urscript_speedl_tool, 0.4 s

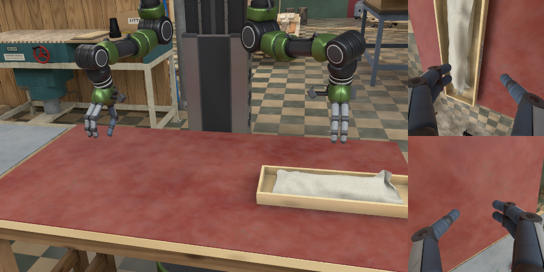R -346 457 1088, -15 94 -32, -41 -35 -84, 59, tips 0 -39 146, 12 38 146, -12 37 147. L 341 432 931, -8 94 -34, 23 35 91, 89, tips 0 54 146, 12 -52 147, -12 -52 147. Base. Camera 559, -2 41 91, 100 5 0

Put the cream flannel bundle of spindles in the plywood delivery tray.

speedl(in_tool([0.000, 0.000, 0.000, 0.00, 0.00, 0.00]), a=5) # right
rq_move(134) # right
set_thumb([0.000, 0.000, 0.000]) # right
set_index([0.000, 0.000, 0.000]) # right
set_middle([0.000, 0.000, 0.000]) # right
speedl(in_tool([0.002, 0.054, -0.034, -0.01, -0.01, 0.00]), a=5) # left
rq_move(73) # left
set_thumb([0.000, 0.000, 0.000]) # left
set_index([0.000, 0.000, 0.000]) # left
set_middle([0.000, 0.000, 0.000]) # left
set_base([0.000, 0.000, 0.000])
